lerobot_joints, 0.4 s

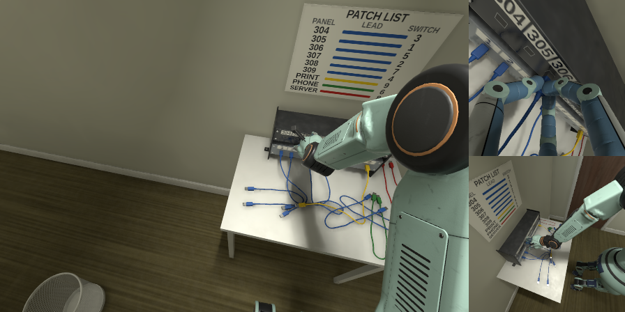R joints -9 31 115 24 -29 52, 614 58 177, 79 -6 -61, 18 -93 32, 3, tips 0 -13 145, 2 1 140, -10 9 146. Torso joints 266. Base. Camera 46 226 758, 61 13 -78, 21 -98 0
{"j1.pos": -9.3, "j2.pos": 31.1, "j3.pos": 115.2, "j4.pos": 24.2, "j5.pos": -28.7, "j6.pos": 51.7, "grip.pos": 2, "thumb_x.pos": 0.0, "thumb_y.pos": -12.8, "thumb_z.pos": 145.1, "index_x.pos": 2.0, "index_y.pos": 0.9, "index_z.pos": 140.0, "middle_x.pos": -10.2, "middle_y.pos": 9.1, "middle_z.pos": 145.6, "t1.pos": 265.7, "forward.pos": 0.0, "left.pos": 0.0, "turn_left.pos": 0.0}

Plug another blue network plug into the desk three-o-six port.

{"j1.pos": -9.2, "j2.pos": 31.8, "j3.pos": 113.6, "j4.pos": 24.6, "j5.pos": -28.0, "j6.pos": 51.2, "grip.pos": 0, "thumb_x.pos": -1.0, "thumb_y.pos": 1.2, "thumb_z.pos": 138.1, "index_x.pos": -4.2, "index_y.pos": -2.2, "index_z.pos": 136.8, "middle_x.pos": 7.2, "middle_y.pos": -6.4, "middle_z.pos": 131.6, "t1.pos": 265.7, "forward.pos": 0.1, "left.pos": 0.0, "turn_left.pos": 0.0}
